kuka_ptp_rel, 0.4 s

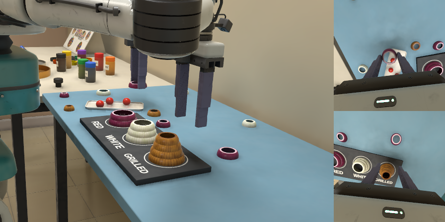R joints 76 72 -71 119 90 -98 49, 381 -331 107, 0 0 -100, -6 -100 0, 66. L joints 80 24 -78 82 79 -97 45, 520 110 74, 1 1 -100, -20 -98 -1, 57. Torso joints 380. Camera -146 -954 361, 57 77 -29, 81 -58 5

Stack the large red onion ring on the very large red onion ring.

R: PTP_REL {A1 -0.47, A2 -4.75, A3 -2.10, A4 -9.53, A5 -2.94, A6 1.78, A7 -5.93}
L: PTP_REL {A1 -0.07, A2 -5.64, A3 -0.21, A4 8.84, A5 0.79, A6 -2.07, A7 12.94}
L: GRIP(55.5)
